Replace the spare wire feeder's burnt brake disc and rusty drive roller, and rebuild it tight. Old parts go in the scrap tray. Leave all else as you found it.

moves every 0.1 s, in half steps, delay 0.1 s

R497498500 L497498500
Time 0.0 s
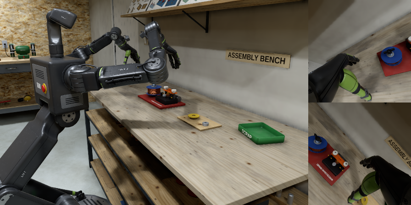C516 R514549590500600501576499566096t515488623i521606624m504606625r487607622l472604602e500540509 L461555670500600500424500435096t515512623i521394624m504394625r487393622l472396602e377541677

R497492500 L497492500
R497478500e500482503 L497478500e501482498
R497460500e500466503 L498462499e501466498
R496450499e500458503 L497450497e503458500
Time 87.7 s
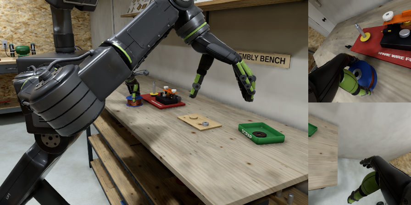C516 R536535391501600500599499487096t515488623i521606624m504606625r487607622l472604602e466527347 L470600621501600500484500401087t517502625i522397625m503403625r487402622l472396602e391533586

Lt500443490l500499500
hold
hold
Lt499444490r502510501l500502501
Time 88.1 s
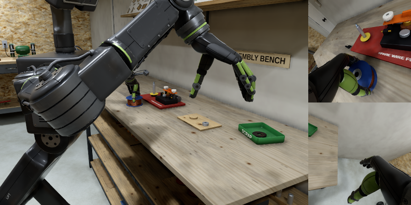C516 R537536391501600500599499487096t515488623i521606624m504606625r487607622l472604602e466527347 L470600621501600500484500401086t517502625i522397625m503403625r487402622l472397603e391533586

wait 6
Lt499443490i497531503m502519499l500499499
hold
hold
L498488499
L498478499e497502497
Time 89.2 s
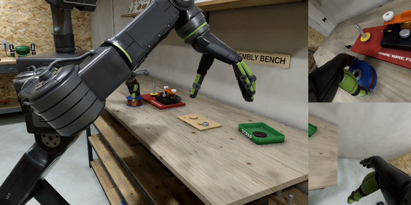C516 R537536392501600500599499487096t515488623i521606624m504606625r487607622l472604602e466527347 L470600621500600500485500401087t516502625i521398625m504403625r488402622l472396602e391532586

L500460500
L503444500
L504422501503502500500i498528503l500499500
L509414505502504501500
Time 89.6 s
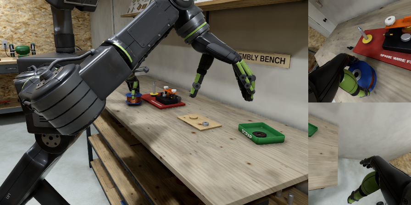C516 R537535392501600500599499487096t515488623i521606624m504606625r487607622l472604602e466527347 L470594621500600499485499401086t514502624i521399626m504403625r488402622l472396602e390532586

L515408516500508500500
L525408527500512500500t503442490l500502501e515492510
L538414541500520500500
L549430553500526500500
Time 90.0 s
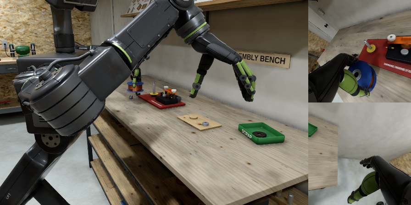C516 R536535392501600500599499487096t515488623i521606624m504606625r487607622l472604602e466527347 L474574626500600499477500403086t514502624i521399626m504403625r488402622l472396602e393528587

L558452564503530500500
L564472569503532500500
L564484569503532500500l500499499
L558490564503530500500
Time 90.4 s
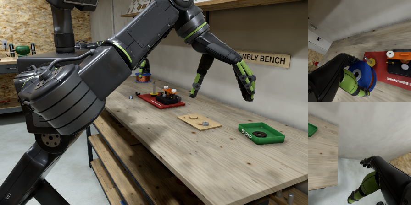C516 R537535392501600500599499487096t515488623i521606624m504606625r487607622l472604602e466527347 L485567639500600499458499409086t514502624i521399626m504403625r488402622l472397603e402528592

L548490555503526500500
L538492544501522498500
L528496532501516498500
L520498520504510498500
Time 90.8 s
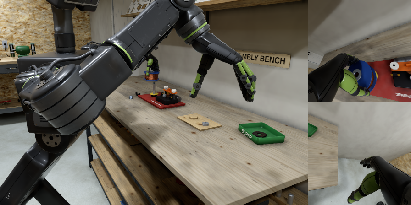C516 R537536392501600500599499487096t515488623i521606624m504606625r487607622l472604602e466527347 L497567653500600499440499420086t514502625i521399626m504403625r488402622l472396602e416531598

L509498508
hold
L497490497
Lt503443490i497527503r501510501
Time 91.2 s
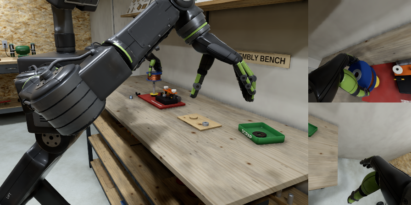C516 R537536392501600500599499487096t515488623i521606624m504606625r487607622l472604602e466527347 L499568655500600500437500422086t514502624i521399626m504403625r488402622l472396602e417531598

L497492497500500500500
L495498496497500497500
L494504498492500493500
L494502498
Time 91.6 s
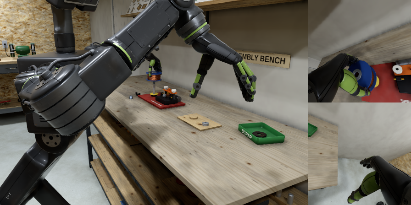C516 R537536392501600500599499487096t515488623i521606624m504606625r487607622l472604602e466527347 L499569655502600498437499422086t516501624i521399625m504403625r487402622l472396602e417532598

L497498497
L498502496
L498510496
L497512497
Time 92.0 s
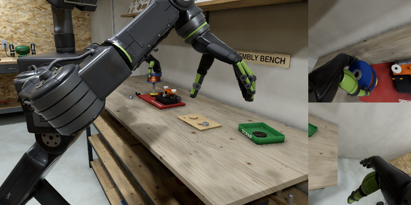C516 R537536392501600500599499487096t515488623i521606624m504606625r487607622l472604602e466527347 L499572655503600496437499422086t516502625i521398625m504403625r487402622l472396602e416532598

L497510497
L498502499
hold
hold
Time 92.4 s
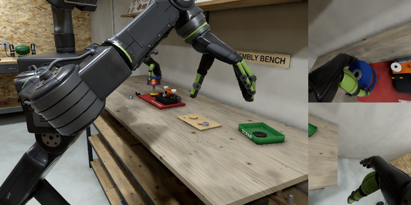C516 R537536392501600500599499487096t515488623i521606624m504606625r487607622l472604602e466527347 L499576655503600496437499422086t516502625i521399625m504403625r487402622l472396602e416532598

hold
L498490496
Lt500443490
L497498497e502512501
L497510497e502510501
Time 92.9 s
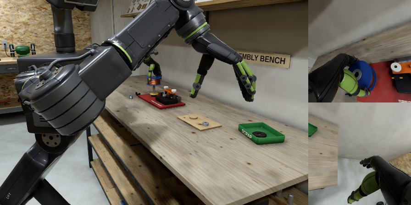C516 R537536392501600500599499487096t515488623i521606624m504606625r487607622l472604602e466527347 L499576655503600496438499422086t515502625i521399625m504403625r487402622l472396602e416533598

L498518496
L498520496
L498522496
L497520497
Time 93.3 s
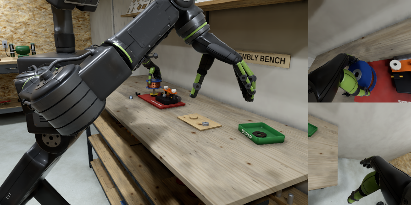C516 R537536392501600500599499487096t515488623i521606624m504606625r487607622l472604602e466527347 L499582655503600496437499422086t515502625i521399625m504403625r487402622l472396602e416534598

L498520499
L500520497
L498522496
L498520496
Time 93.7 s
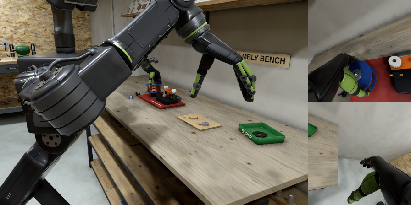C516 R537536392501600500599499487096t515488623i521606624m504606625r487607622l472604602e466527347 L499589654503600496437499422086t515502624i521399625m504403625r487402622l472396602e416534598

L497512497t501443490i497526503m503519499
L497500497
hold
hold
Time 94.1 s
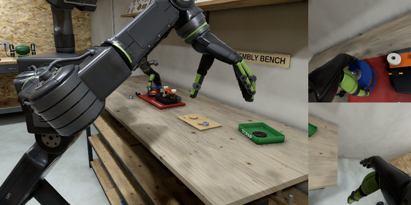C516 R537536392501600500599499487096t515488623i521606624m504606625r487607622l472604602e466527347 L499591654503600496437499422086t514501624i521398625m504403625r487402622l472396602e416535598

hold
L498500499500500500500t500471500i498513503m501510500r501506501
L498498499t501500500i500500501m500501500r500500501
Lt500501500i500498500m500498500r500498500l500498499
L498494499t500503500i500497499m500497500r500496500l500495497
L497468497t500509498i500491495m500490499r500490498l500490493
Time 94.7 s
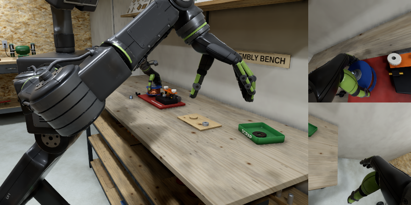C516 R537536392501600500599499487096t515488623i521606624m504606625r487607622l472604602e466527347 L499591655504600496437500422091t515505624i521396625m504401625r487401622l472395602e416535598

L490440496500498500500t500520492i500484489m500481493r500484494l498484486
L463438497502486501500t501517492i500488492m501481490r500487494l499490492
L433456497502474501500t500509495i500496498m500491495l500497497e457488486
L415486500500468503500t500501499m500500499l502504504e446492480
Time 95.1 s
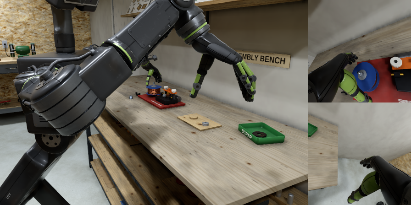C516 R537536392501600500599499487096t515488623i521606624m504606625r487607622l472604602e466527347 L493581654503600497443500418096t515523617i521381616m504380618r487384616l470380590e410532596

L408512502502466504500t500499500m500504502l501505505e442494476
L405526502502464504500l501504504
L408530499503464503500
L412536498502466504500
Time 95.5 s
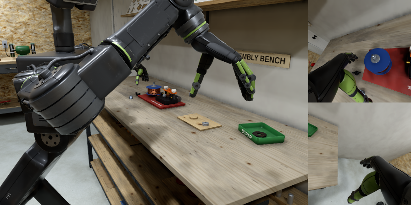C516 R536535392501600500599499488096t515488623i521606624m504606625r487607622l472604602e466526347 L476583655502600499463500407096t515523617i521383618m504383619r487383616l472385594e401531592

L422538498500470503500
L450544499500480503500
L479544500
L496526499500498500500
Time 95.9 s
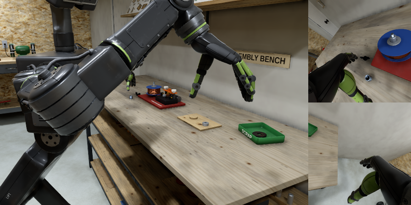C516 R536535391501600500599499487096t515488623i521606624m504606625r487607622l472604602e466527347 L460594655500600500484500401096t515523617i521383618m504383619r487383616l472386595e393531588

L501508498
hold
L500496497
hold
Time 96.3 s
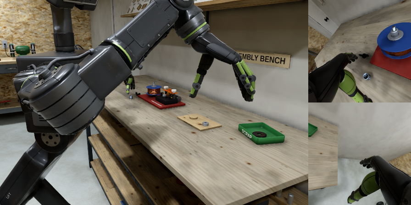C516 R536535392501600500599499487096t515488623i521606624m504606625r487607622l472604602e466527347 L460596655501600500485500401096t515523617i521383618m504383619r487383616l472386595e393532588

hold
Li500501501m500501500
Lt502498502i498503502m500517502r500508502l500501501
Lt502495504i496507504m500552491r500540501l501521510
Lt501492505i495509505m501566467r501566480l504556506
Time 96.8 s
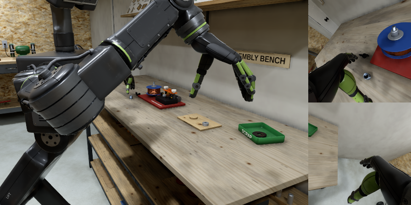C516 R536535392501600500599499487096t515488623i521606624m504606625r487607622l472604602e466527347 L459596655500600500485500401096t516522618i520385619m504396621r487389617l472387596e393532588

Lt498492504i496508504m502547458r503562457l507570477
Li498505502m502520470r503532453l506548455
Lt499497501r502509475l503517463
Lm500502494l501501483
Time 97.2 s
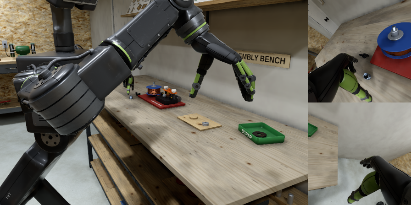C516 R536535392501600500599499487096t515488623i521606624m504606625r487607622l472604602e466527347 L459596655500600500485500401074t515514622i515394624m506455581r490459578l478461578e393532588

Lr500500498
Lm500500497r500500498
Lr500500498l500500499
Lr500500498
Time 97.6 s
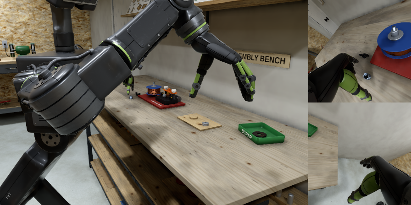C516 R536535392501600500599499487096t515488623i521606624m504606625r487607622l472604602e466527347 L459596655500600500485500401071t515512623i515396624m506456575r490460569l479461560e393532588

L501500498t500490501i500505501r500500497
L503514497
L504528495t500492501i500504500
L504532495t500493500
L501528496t500493500
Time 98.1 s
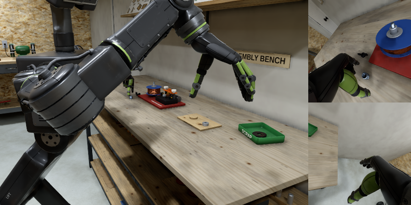C516 R536535392501600500599499487096t515488623i521606624m504606625r487607622l472604602e466527347 L460600655500600500485500401056t515502624i515406627m506456574r490460566l479461560e394533588

L501520496t500494500
L501512498t500494500i500496498
Lt500494500i500496498
Lt500495500i500492498
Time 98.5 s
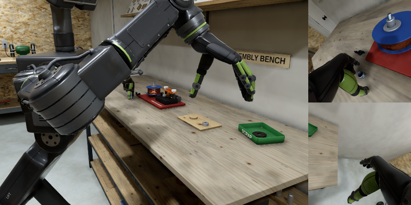C516 R536535392501600500599499487096t515488623i521606624m504606625r487607622l472604602e466527347 L460605655500600500485500401048t515494624i515407627m506456574r490460566l479461560e395534589

Lt500495500
Lt500495500i500493498
Lt500496500
Lt500497500
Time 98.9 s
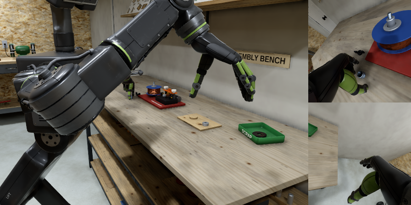C516 R536535392501600500599499487096t515488623i521606624m504606625r487607622l472604602e466527347 L460605655500600500485500401044t515488624i515401626m506456574r490460566l479461560e395534589

Lt500497500
hold
Lt500498500
Lt500498500
hold
Lt500502500i500498499
Lt500498500i500503501m500500499r500500499l500499498
Lt500498500i500501499m500500499r499500500l500499499
Lt500498500m500501500r500500501
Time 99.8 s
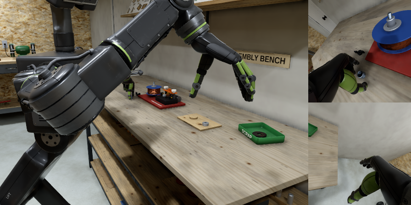C516 R536535392501600500599499487096t515488623i521606624m504606625r487607622l472604602e466527347 L460605655500600500485500401038t515483624i515404627m506456574r490460566l479461559e395534589

Lm500500501r500500501
Lt500499500
Li500496498
Lt500499500i500496498
Lt500501500i500495499m500500499r500500499
Lt500496500i500499500m500500498r500500498l500500499
Lt500498500i500497498m500500499r500500499l500500501
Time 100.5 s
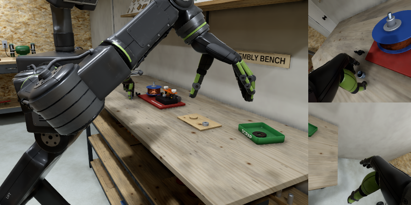C516 R536535392501600500599499487096t515488623i521606624m504606625r487607622l472604602e466527347 L460605655500600500485500401036t515482624i515405627m506456574r490460566l478461559e395534589

Lm500500501r500500501
Lt500499500m500500501r500500501
hold
Li500496498
Lt500499500i500492498
Lt500498500i500491498
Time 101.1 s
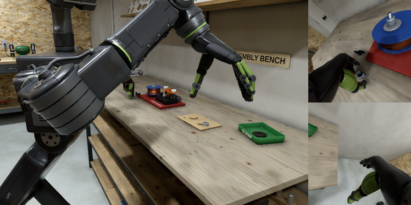C516 R536535392501600500599499487096t515488623i521606624m504606625r487607622l472604602e466527347 L460605655500600500485500401032t515479624i515407627m506456574r490460566l478461560e395534589

hold
Lt500500499i499500500l501500499
Lt500502500i499500500l501500500
Lt500499500i500504500
Lt500500501
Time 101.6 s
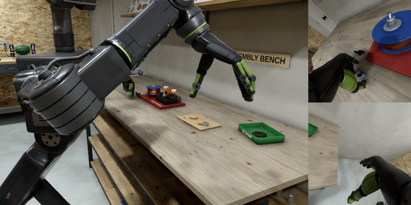C516 R536535392501600500599499487096t515488623i521606624m504606625r487607622l472604602e466527347 L460605655500600500485500401035t515478624i515400626m506456574r490460566l479461560e395534589

Li501504500
Li500504500
Lt500499500i500505500
Lt500503500i500504500
Li500504500
Li500504500
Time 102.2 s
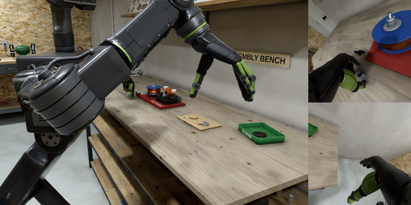C516 R536535392501600500599499487096t515488623i521606624m504606625r487607622l472604602e466527347 L460605655500600500485500401032t515479625i515409626m506456574r490460566l479461560e395534589

Lt500502500i500504500
Li500504500
Li500504500
Lt500501500i500504500
Li500504500
Li500504500
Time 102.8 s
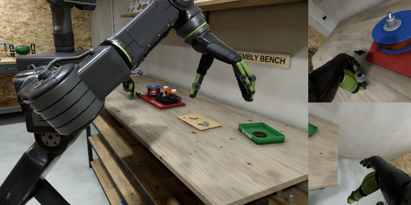C516 R536535392501600500599499487096t515488623i521606624m504606625r487607622l472604602e466527347 L460605655500600500485500401030t515482625i515418626m506456574r490460566l479461560e395534589

Lt500501500i500505500
Li500505500
Li500505500
Li500505500
Li500505500
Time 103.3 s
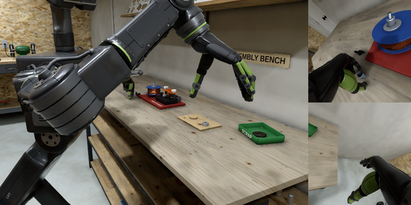C516 R536535392501600500599499487096t515488623i521606624m504606625r487607622l472604602e466527347 L460605655500600500485500401028t515483625i515424626m506456574r490460566l479461560e395534589

Li500505500
Li500505500
Li500506500
Li500506500
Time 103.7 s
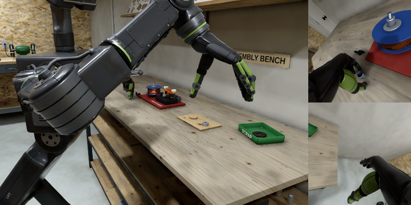C516 R536535392501600500599499487096t515488623i521606624m504606625r487607622l472604602e466527347 L460605655500600500485500401025t515483625i515430626m506456574r490460566l479461560e395534589

Li500506500
Li500506500
Li500506500
Li500506500
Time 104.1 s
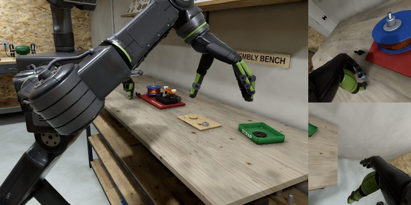C516 R536535392501600500599499487096t515488623i521606624m504606625r487607622l472604602e466527347 L460605655500600500485500401021t515483625i516438626m506456574r490460566l479461560e395534589

Li501507500
Li501507500
Li501507499
Lt500492499l500500499
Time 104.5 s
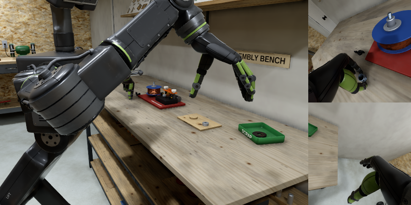C516 R536535392501600500599499487096t515488623i521606624m504606625r487607622l472604602e466527347 L460605655500600500485500401017t515483625i516445626m506456574r490460566l479461560e395534589

Lt500487498i501508497m500500498r500500498l500500498
Lt501483497i502511495m500500497r500500497l500500497
Lt501486498i502513495m500500497r500500497
Lm500500497r500500497l501500497
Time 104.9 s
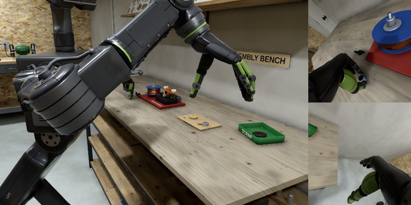C516 R536535392501600500599499487096t515488623i521606624m504606625r487607622l472604602e466527347 L460605655500600500485500401013t515480624i516447626m506456572r490460564l479460557e395534589

Li502512496m500500497r500500497
Lm500500497r500500497l501499498
Li502512495m500500497r500500497l500500498
L500496497
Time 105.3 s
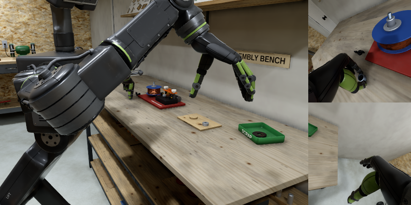C516 R536535392501600500599499487096t515488623i521606624m504606625r487607622l472604602e466527347 L460605655500600500485500401013t515479625i516446626m506456568r490460560l479460555e395534589

L503472497500502500500t502489498i502510496m500500497r500499497l500500498e498498499
L507442498t501493499i501506498m500500497l500499498e495488496
L523420498502508501500t501494499m500499498r500498499l500499499e503478500
L543410500502518501500m500499500e515480507
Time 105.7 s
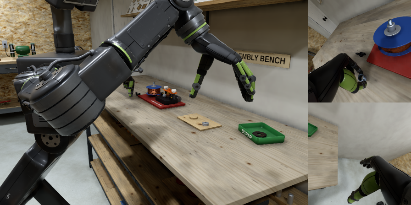C516 R536535392501600500599499487096t515488623i521606624m504606625r487607622l472604602e466527347 L461597655500600500484500401014t515480625i516446626m506456565r490459557l479459552e394532588

L567418503500526500500m500500502r499499501l500500501
L583430506500530500500r499500502
L591442505500534500500
L594450505500536500500
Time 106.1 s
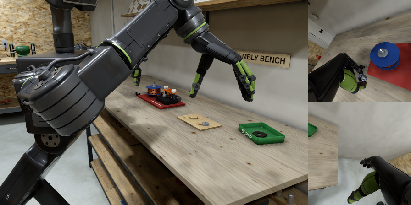C516 R536535392501600500599499487096t515488623i521606624m504606625r487607622l472604602e466527347 L476580656500600500464500407014t515480625i516446626m506456566r490458559l478459553e403529593

L594456505500536500500
L590460504500534500500
L568484501501526498500
L540512500501516498500
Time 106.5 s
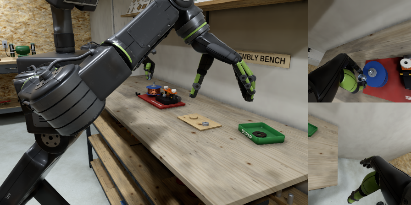C516 R537535392501600500599499487096t515488623i521606624m504606625r487607622l472604602e466527347 L494573657500600500444499417014t515480625i516446626m506456566r490458559l478459553e415530597

L516516500501508498500i501507497l501500501
hold
L498498499t501493499i501507498
hold
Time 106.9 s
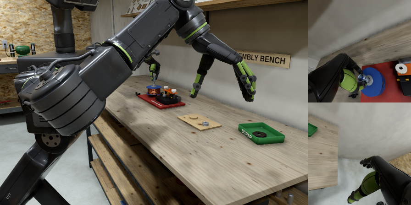C516 R537536392501600500599499487096t515488623i521606624m504606625r487607622l472604602e466527347 L499575658500600500437500422014t515480625i516446625m506456566r490458559l479459554e419531599

hold
L498506499
L498514499
L497520497
